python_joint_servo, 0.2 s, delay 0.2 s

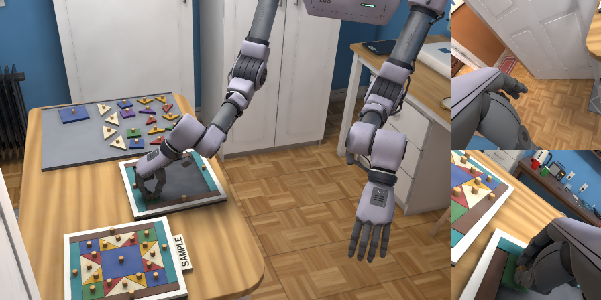R joints 23 3 57 -33 -61 68, 578 -390 34, 2 -3 -100, 54 -84 3, 4, tips 15 35 125, 21 57 126, 5 51 126, -11 41 61, -27 39 55. L joints 19 -12 81 -12 -64 2, 594 186 104, 0 0 -100, -100 0 0, 96, tips 15 12 123, 26 -105 124, 5 -106 125, -16 -106 122, -40 -102 103. Torso joints 716. Base. Camera 1466 193 894, -77 -31 -56, -38 92 1
right.servo_j([0.403, 0.058, 0.987, -0.578, -1.061, 1.192])
right.gripper.move(0.004)
right.move_thumb(0.015, 0.035, 0.125)
right.move_index(0.021, 0.057, 0.126)
right.move_middle(0.005, 0.051, 0.126)
right.move_ring(-0.011, 0.041, 0.061)
right.move_little(-0.027, 0.039, 0.055)
left.servo_j([0.335, -0.202, 1.416, -0.216, -1.109, 0.035])
left.gripper.move(0.096)
left.move_thumb(0.015, 0.012, 0.123)
left.move_index(0.026, -0.105, 0.124)
left.move_middle(0.005, -0.106, 0.125)
left.move_ring(-0.016, -0.106, 0.122)
left.move_little(-0.040, -0.102, 0.103)
torso.move(0.716)
base.move(0.000, 0.000, 0.000)

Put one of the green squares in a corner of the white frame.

right.servo_j([0.405, 0.058, 0.981, -0.581, -1.057, 1.195])
right.gripper.move(0.007)
right.move_thumb(0.015, 0.033, 0.125)
right.move_index(0.021, 0.058, 0.126)
right.move_middle(0.005, 0.053, 0.126)
